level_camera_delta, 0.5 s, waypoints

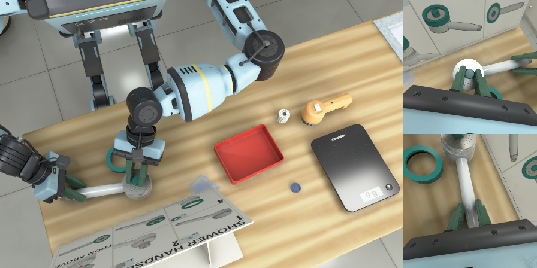R -272 973 255, 55 82 -15, 17 -29 -94, 26. L -128 935 278, -15 81 -57, -97 0 25, 21. Base. Camera 997, 4 92 40, 100 -4 0

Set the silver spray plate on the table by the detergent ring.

R500500500500500500474 L541479502500493500479
